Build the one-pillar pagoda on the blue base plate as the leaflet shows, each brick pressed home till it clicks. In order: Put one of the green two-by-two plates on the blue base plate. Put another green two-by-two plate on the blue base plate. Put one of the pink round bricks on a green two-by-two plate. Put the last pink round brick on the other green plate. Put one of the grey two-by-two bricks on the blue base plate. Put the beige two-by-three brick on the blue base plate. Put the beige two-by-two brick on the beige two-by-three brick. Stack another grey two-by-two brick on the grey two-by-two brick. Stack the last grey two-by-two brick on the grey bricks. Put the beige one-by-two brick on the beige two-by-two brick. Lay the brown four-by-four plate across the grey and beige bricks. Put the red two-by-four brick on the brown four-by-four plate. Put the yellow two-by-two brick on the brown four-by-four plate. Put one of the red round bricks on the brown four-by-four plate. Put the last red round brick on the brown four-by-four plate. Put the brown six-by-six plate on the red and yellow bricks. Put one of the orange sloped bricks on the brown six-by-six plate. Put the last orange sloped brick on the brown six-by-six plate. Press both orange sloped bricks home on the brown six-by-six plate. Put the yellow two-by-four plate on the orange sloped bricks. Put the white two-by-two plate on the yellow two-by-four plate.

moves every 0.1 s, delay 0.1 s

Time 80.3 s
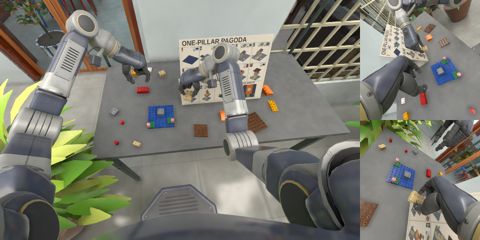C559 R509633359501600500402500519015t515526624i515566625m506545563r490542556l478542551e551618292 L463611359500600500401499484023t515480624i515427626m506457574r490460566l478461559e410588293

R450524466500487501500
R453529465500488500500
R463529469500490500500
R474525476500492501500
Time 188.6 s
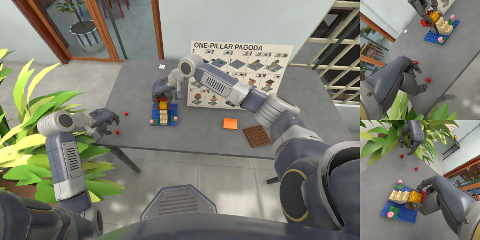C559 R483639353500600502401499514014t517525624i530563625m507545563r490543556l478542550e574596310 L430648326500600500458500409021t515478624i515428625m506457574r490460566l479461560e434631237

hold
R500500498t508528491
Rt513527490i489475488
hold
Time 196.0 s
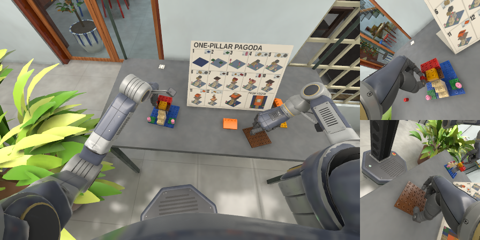C559 R591653322500600500403500476036t515511612i515582613m506544575r490540566l479539559e616597257 L476636351500600500494500400003t516466624i516441625m507455563r490457556l478458551e428620272

L499499498500505500500
L499498498500510499500
L499498498499513498500
L499499498499512499500
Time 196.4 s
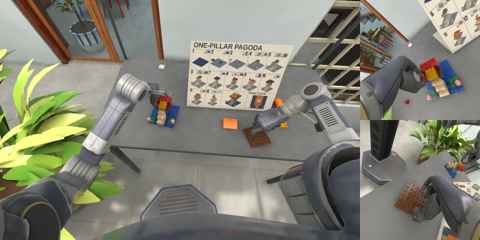C559 R591653322500600500403500476036t515511612i515582613m506544575r490540566l479539559e616597257 L476636351501600500485500401003t516466624i516441625m507455563r490457556l478458551e427620272

L499499499500507499500
hold
hold
L499500499500500500500t501486496
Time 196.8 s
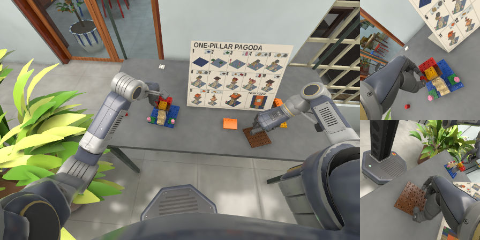C559 R591653322500600500403500476036t515511612i515582613m506544575r490540566l479539559e616597257 L476635351502600499476500403003t516466624i516441625m507455563r490457556l478458551e425620271

hold
hold
hold
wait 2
L502501498501499501500
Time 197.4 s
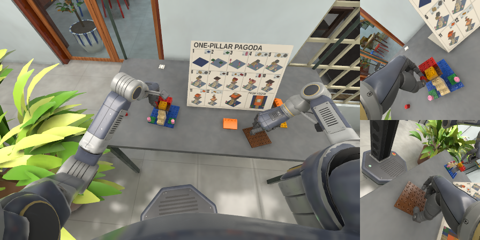C559 R591653322500600500403500476036t515511612i515582613m506544575r490540566l479539559e616597257 L476636351502600499476500403003t516466624i516441625m507455563r490457556l478458551e425620271

L503503497501498501500
L503503498500498501500
L501502499
hold
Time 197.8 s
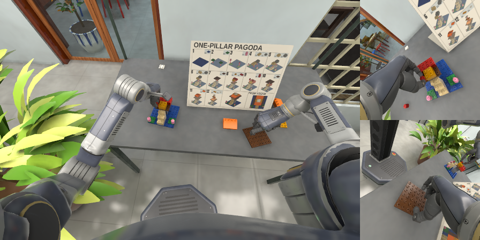C559 R591653322500600500403500476036t515511612i515582613m506544575r490540566l479539559e616597257 L477637351500600500478500402003t516466624i516441625m507455563r490457556l478458551e426620271

hold
L499500499
L499500500
hold
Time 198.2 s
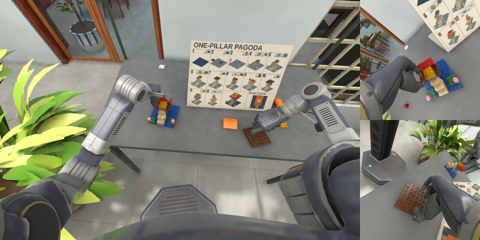C559 R591653322500600500403500476036t515511612i515582613m506544575r490540566l479539559e616597257 L477637351500600500478500402003t516466624i516441625m507455563r490457556l478458551e426620271

L499500498
hold
hold
hold
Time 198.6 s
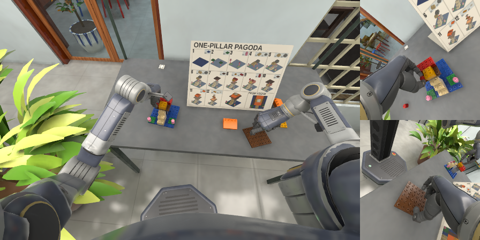C559 R591653322500600500403500476036t515511612i515582613m506544575r490540566l479539559e616597257 L477637351500600500478500402003t516466624i516441625m507455563r490457556l478458551e426621271

L500500499
L500500500
hold
hold
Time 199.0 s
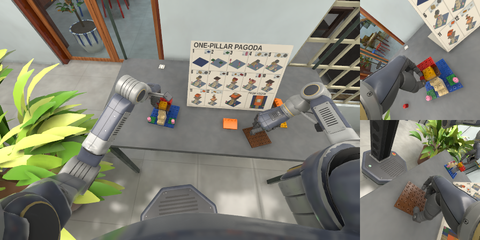C559 R591653322500600500403500476036t515511612i515582613m506544575r490540566l479539559e616597257 L477637351500600500478500402003t516466624i516441625m507455563r490457556l478458551e426621271

L498500499
L498500498
L499500497
L500500498
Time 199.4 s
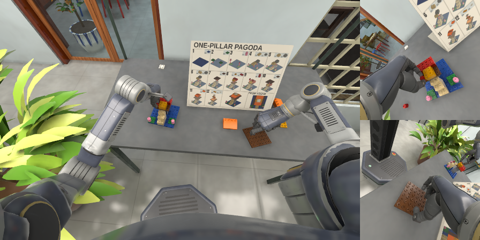C559 R591653322500600500403500476036t515511612i515582613m506544575r490540566l479539559e616597257 L477638351500600500478500402003t516466624i516441625m507455563r490457556l478458551e426621270

L500501499
L500502499
L500503499
hold
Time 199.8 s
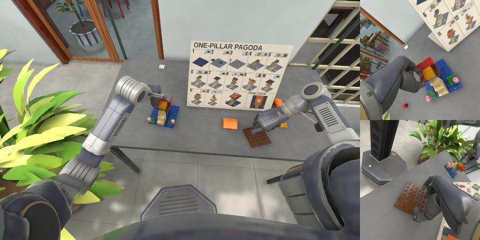C559 R591653322500600500403500476036t515511612i515582613m506544575r490540566l479539559e616597257 L477638351500600500478500402003t516466624i516441625m507455563r490457556l478458551e426621270

hold
hold
L500504499
L500507499
L500506498
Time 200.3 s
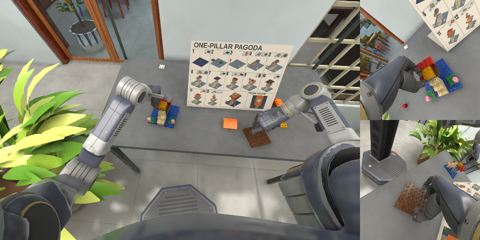C559 R591653322500600500403500476036t515511612i515582613m506544575r490540566l479539559e616597257 L477639351500600500478500402003t515466624i516441625m507455563r490457556l478458551e427621270

L500506498
L500504499
L500502499
L499501500
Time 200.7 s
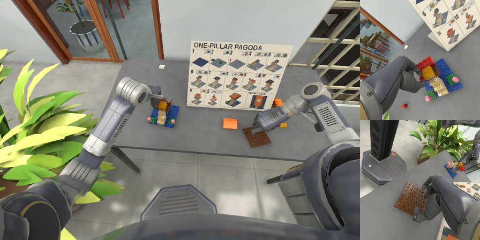C559 R591653322500600500403500476036t515511612i515582613m506544575r490540566l479539559e616597257 L477639351500600500478500402003t515466624i516441625m507455563r490457556l478458551e427621270

L499500500
L499499499
hold
L500500499
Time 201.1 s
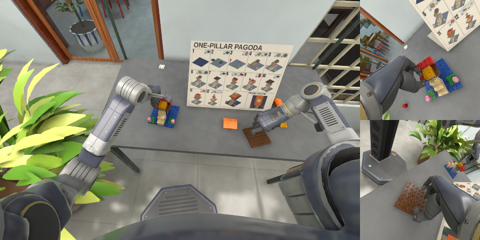C559 R591653322500600500403500476036t515511612i515582613m506544575r490540566l479539559e616597257 L477639351500600500478500402003t516467624i516441625m507455563r490457556l478458551e427621270

Le497498501
hold
hold
L499499499t502488497i502510497
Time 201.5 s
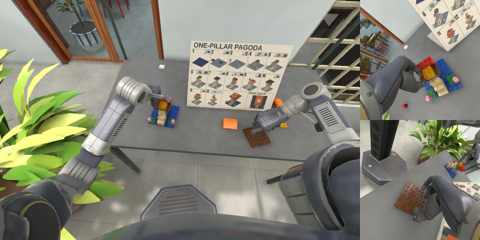C559 R591653322500600500403500476036t515511612i515582613m506544575r490540566l479539559e616597257 L477639350500600500478500402004t516467624i516441625m507455563r490457556l478458551e426621270

Lt501496499i501503499
L499498499t500501500i500499500
L499497499t500502500i500498500
L499493499t500502500
L500489499i500499500
L500489499i499499500m500500502r500501501l500501501
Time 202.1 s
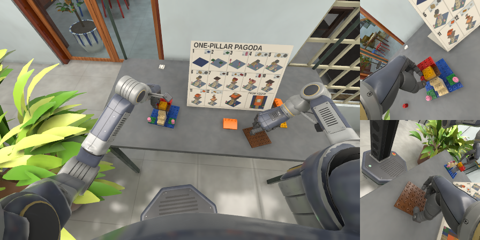C559 R591653322500600500403500476036t515511612i515582613m506544575r490540566l479539559e616597257 L477637350500600500478500402007t516469624i516439625m507455563r490457556l478458551e426620271

L497491500i499498500r500500503
L484497500500499500500t499501500m500501507r500501504l501502505
L469503499500497500500m500501504r500502507l501501503
L454513499500496500500m500502505l501501506
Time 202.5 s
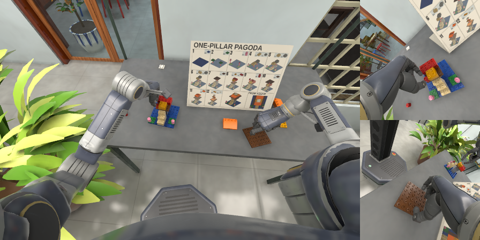C559 R591653322500600500403500476036t515511612i515582613m506544575r490540566l479539559e616597257 L474634351500600500479500402008t516469624i515437625m507456566r490457558l478460553e425620272

L443522499500495500500m500501504r500500503
L438526500500494500500r500500502l500501504e494510469
L440524500501494500500r500500502l500500502e494507474
L450518499500495500500m500499502
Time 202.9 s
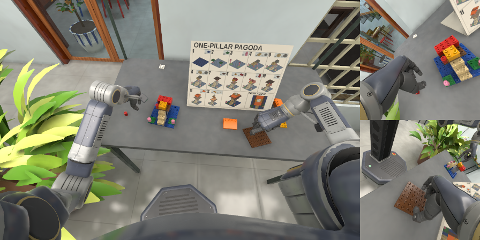C559 R591653322500600500403500476036t515511612i515582613m506544575r490540566l479539559e616597257 L452642351500600500486500401008t515470624i515437625m507458572r490459564l479461559e422624259

L463511499500497501500r500501501
L480505500
L494501499500499500500m499499501
L499499499
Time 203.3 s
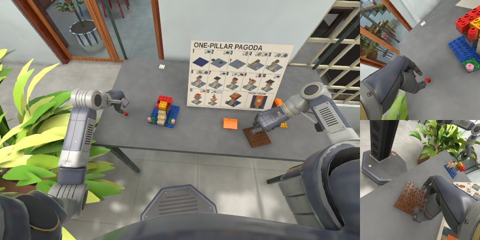C559 R591653322500600500403500476036t515511612i515582613m506544575r490540566l479539559e617597257 L435648351500600500491500400009t515470624i515437625m507457573r490460566l478461560e421625254

hold
hold
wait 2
L500508499t500503500i500496500
L500515500
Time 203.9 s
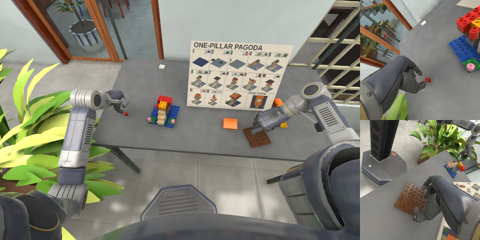C559 R591653322500600500403500476036t515511612i515582613m506544575r490540566l479539559e616597257 L435648351500600500492500400009t515470624i515436625m506456574r490460566l479461560e421625254

L500516499t500503500
L500513499
L499510499
L499506499
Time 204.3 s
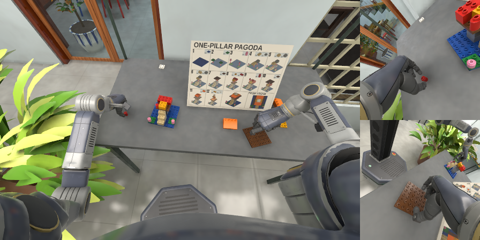C559 R591653322500600500403500476036t515511612i515582613m506544575r490540566l479539559e616597257 L435655351500600500492500400014t515473624i515433625m506456574r490460566l479461560e423627252

L500503499
hold
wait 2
Lt501494500i500504500
hold
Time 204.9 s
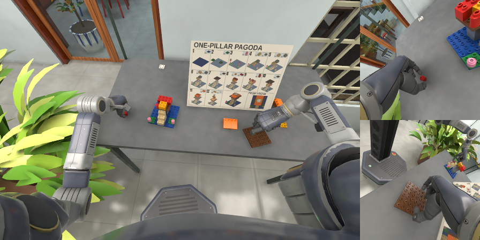C559 R591653322500600500403500476036t515511612i515582613m506544575r490540566l479539559e616597257 L435656351500600500492500400014t515474624i515433625m506456574r490460566l479461560e424627251

Lt500495500i500505500
Lt500496500i500505500
Lt499496500i500505500
Lt500496500i500505500
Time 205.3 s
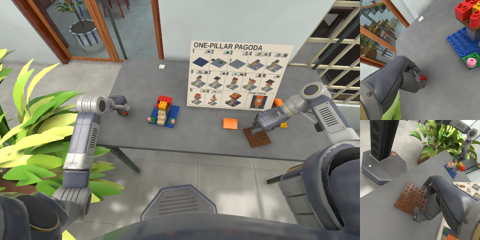C559 R591653322500600500403500476036t515511612i515582613m506544575r490540566l479539559e616597257 L435656351500600500492500400006t515468624i516438626m506456574r490460566l479461560e424627251

Lt501495498i501505498
Lt501490496i502511496m500500497r500500497l500500497
Lt502485494i503515494l501500497
Lm500500497r500500497
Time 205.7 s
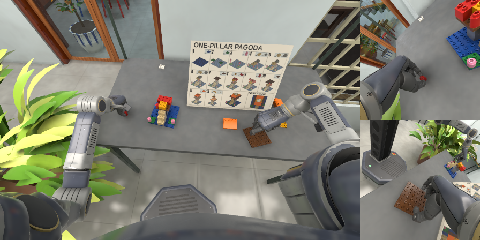C559 R591653322500600500403500476036t515511612i515582613m506544575r490540566l479539559e616597257 L435656351500600500492500400004t515466624i516440625m506456574r490460565l478461559e424627251

Lt501485495i502515495m500500497r500500497l501499497
Lm500500497
Lm500500497r500500497l500500498
Lm500500497r500500497l500500498
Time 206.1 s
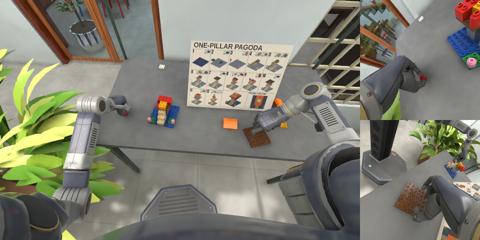C559 R591653322500600500403500476036t515511612i515582613m506544575r490540566l479539559e616597257 L435656351500600500492500400003t515466624i516440625m506456569r490460561l479460555e424627251

hold
Lm500500497r500499498l500499498
hold
L499496499m500500497r500499498l500499498
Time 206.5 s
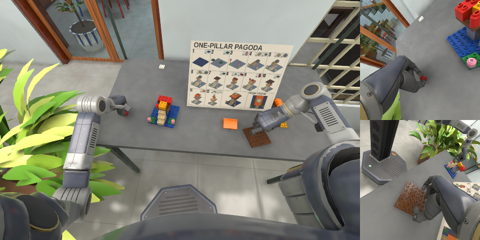C559 R591653322500600500403500476036t515511612i515582613m506544575r490540566l479539559e616597257 L435656351500600500492500400003t515466624i516441625m506455566r490459558l479459553e424627251

L499491499
L506483499500501500500
L517474498500502500500m500499499r499498499l500499500
L529465497500502500500
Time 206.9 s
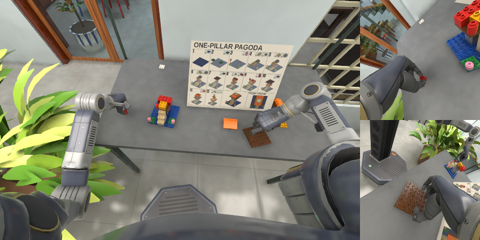C559 R591653322500600500403500476036t515511612i515582613m506544575r490540566l479539559e617597257 L437651351500600500491500400003t515466624i516440625m506455563r490459556l478459551e423626253

L540459496500503500500
L546456496500504500500e493486531
L548456496500504500500e494482537
L548463496500504500500e500482537
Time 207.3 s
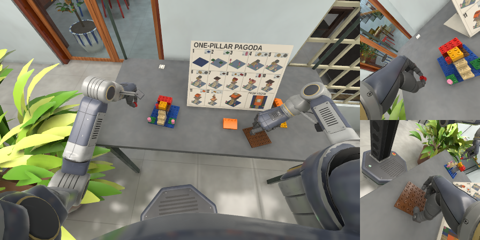C559 R591653322500600500403500476036t515511612i515582613m506544575r490540566l479539559e616597257 L455633350499600500486500401003t515466624i516440625m506454563r490457556l478458551e421622262

L548473496500504499500
L548490496500504499500
L548510495500504500500
L542522496500503500500
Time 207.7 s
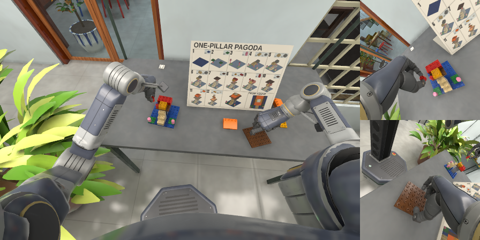C559 R591653322500600500403500476036t515511612i515582613m506544575r490540566l479539559e616597257 L476625348500600500480500402003t515466624i516440625m506454563r490457556l478458551e423616276

L533525497500503499500
L521522497
L508515498
L501508499
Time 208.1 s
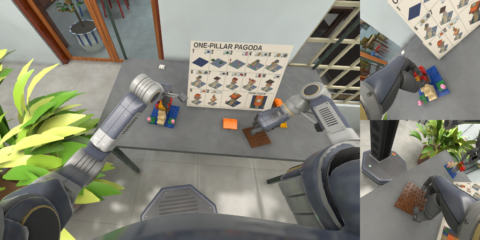C559 R591653322500600500403500476036t515511612i515582613m506544575r490540566l479539559e616597257 L489635347500600500477500403003t515466624i516440625m506454563r490457556l478458551e430618276

hold
hold
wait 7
L497501498
L496503498
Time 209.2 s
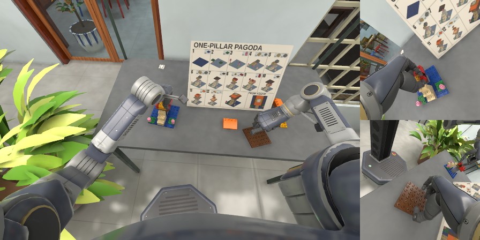C559 R591653322500600500403500476036t515511612i515582613m506544575r490540566l479539559e616597257 L489636347500600500477500403003t515466624i516440625m506454563r490457556l478458551e430619275

Le496500499
L498501499
hold
L499501499
